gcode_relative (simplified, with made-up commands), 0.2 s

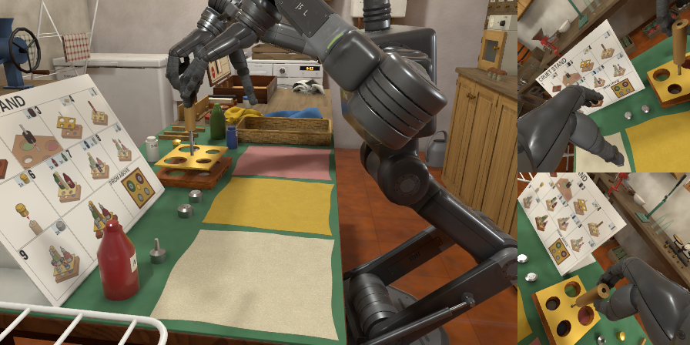R 507 67 220, 1 5 -100, 94 34 3, 16, tips 15 31 124, 24 64 125, 7 60 125, -10 43 56, -22 42 51. L 415 295 236, 0 0 -100, -100 0 0, 96, tips 15 12 123, 21 -106 124, 4 -106 125, -13 -107 122, -28 -104 102. Base. Camera 365 1066 385, -2 -93 -36, -100 3 0

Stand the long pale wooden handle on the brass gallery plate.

T1 G91 G1 X0.3 Y0.4 Z-4.9 A0.0 B0.0 C0.0 S0.2
